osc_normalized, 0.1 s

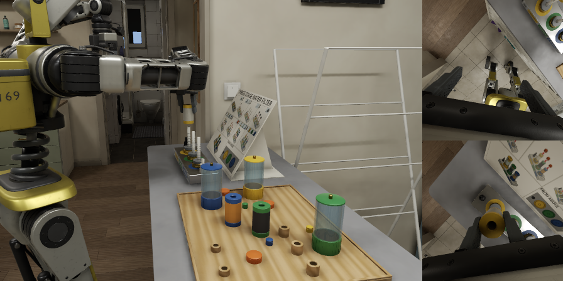R 556 2 205, 24 10 -97, 40 -91 1, 40. L 320 180 361, 0 0 -100, 0 -100 0, 110. Base. Camera -294 -958 414, 69 68 -25, 70 -71 0

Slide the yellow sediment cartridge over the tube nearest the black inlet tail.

[0.000, 0.002, -0.039, 0.000, 0.000, 0.000, 0.38, 0.000, 0.000, 0.000, 0.000, 0.000, 0.000, -1.00, 0.000, 0.000, 0.000]
